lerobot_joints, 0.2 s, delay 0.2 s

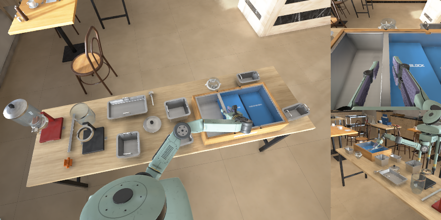R joints 40 105 103 64 120 96 -101, 621 -610 133, 78 0 -63, 0 -100 -1, 35. Torso joints 559. Base. Camera 125 -157 1194, 49 -3 -87, -18 -98 -7
{"j1.pos": 40.3, "j2.pos": 105.3, "j3.pos": 103.1, "j4.pos": 63.8, "j5.pos": 120.3, "j6.pos": 96.2, "j7.pos": -100.7, "grip.pos": 29, "t1.pos": 559.5, "forward.pos": 0.0, "left.pos": 0.0, "turn_left.pos": 0.0}

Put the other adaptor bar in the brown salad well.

{"j1.pos": 40.0, "j2.pos": 106.6, "j3.pos": 102.3, "j4.pos": 63.9, "j5.pos": 119.6, "j6.pos": 97.0, "j7.pos": -99.7, "grip.pos": 31, "t1.pos": 559.5, "forward.pos": 0.0, "left.pos": 0.1, "turn_left.pos": 0.0}
